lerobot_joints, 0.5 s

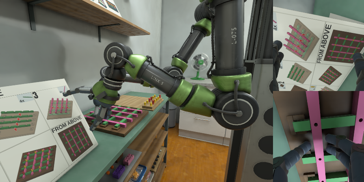R joints -28 24 74 34 -80 118, 547 90 36, -2 -4 -100, -1 -100 4, 26, tips 0 -22 145, 12 21 147, -12 21 147. L joints 12 -15 135 0 -104 0, 471 302 166, 81 17 -56, -55 -12 -83, 126, tips 0 75 145, 12 -74 147, -12 -74 147. Torso joints 663. Base. Camera 100 659 336, 40 -89 -21, -91 -41 0
{"right_j1.pos": -27.9, "right_j2.pos": 23.7, "right_j3.pos": 73.6, "right_j4.pos": 33.7, "right_j5.pos": -79.7, "right_j6.pos": 117.7, "right_grip.pos": 21, "right_thumb_x.pos": 0.0, "right_thumb_y.pos": -22.3, "right_thumb_z.pos": 145.1, "right_index_x.pos": 11.5, "right_index_y.pos": 20.9, "right_index_z.pos": 146.8, "right_middle_x.pos": -11.5, "right_middle_y.pos": 21.2, "right_middle_z.pos": 146.9, "left_j1.pos": 11.7, "left_j2.pos": -15.3, "left_j3.pos": 135.4, "left_j4.pos": 0.0, "left_j5.pos": -104.2, "left_j6.pos": 0.2, "left_grip.pos": 100, "left_thumb_x.pos": 0.0, "left_thumb_y.pos": 75.2, "left_thumb_z.pos": 145.4, "left_index_x.pos": 11.5, "left_index_y.pos": -74.1, "left_index_z.pos": 146.5, "left_middle_x.pos": -11.5, "left_middle_y.pos": -74.1, "left_middle_z.pos": 146.5, "t1.pos": 662.5, "forward.pos": 0.0, "left.pos": 0.0, "turn_left.pos": 0.0}

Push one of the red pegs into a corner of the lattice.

{"right_j1.pos": -24.5, "right_j2.pos": 18.5, "right_j3.pos": 89.2, "right_j4.pos": 32.8, "right_j5.pos": -88.0, "right_j6.pos": 124.1, "right_grip.pos": 21, "right_thumb_x.pos": 0.0, "right_thumb_y.pos": -23.2, "right_thumb_z.pos": 145.4, "right_index_x.pos": 11.5, "right_index_y.pos": 21.5, "right_index_z.pos": 147.1, "right_middle_x.pos": -11.5, "right_middle_y.pos": 21.7, "right_middle_z.pos": 147.2, "left_j1.pos": 11.7, "left_j2.pos": -15.4, "left_j3.pos": 135.4, "left_j4.pos": 0.0, "left_j5.pos": -104.2, "left_j6.pos": 0.2, "left_grip.pos": 100, "left_thumb_x.pos": 0.0, "left_thumb_y.pos": 75.2, "left_thumb_z.pos": 145.4, "left_index_x.pos": 11.5, "left_index_y.pos": -74.1, "left_index_z.pos": 146.5, "left_middle_x.pos": -11.5, "left_middle_y.pos": -74.1, "left_middle_z.pos": 146.5, "t1.pos": 662.5, "forward.pos": -0.1, "left.pos": -0.2, "turn_left.pos": 0.0}
